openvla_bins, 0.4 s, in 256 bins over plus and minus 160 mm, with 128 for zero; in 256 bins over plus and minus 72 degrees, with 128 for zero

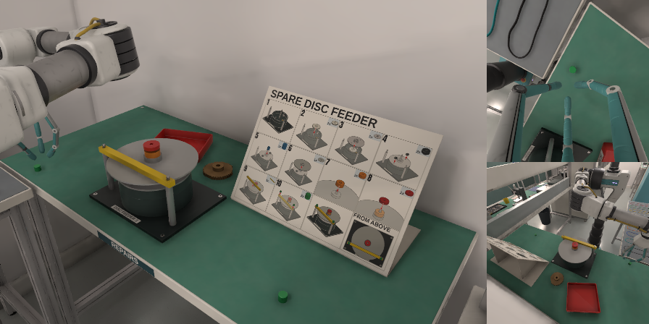R -554 -25 1136, 0 87 50, 62 -39 68, 31, tips 0 -22 200, 19 11 199, -19 11 199. Base. Camera 627, 0 -86 -51

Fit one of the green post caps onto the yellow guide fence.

111 132 141 128 128 128 45 128 128 128 128 128 128 128 128 128 128 128 128
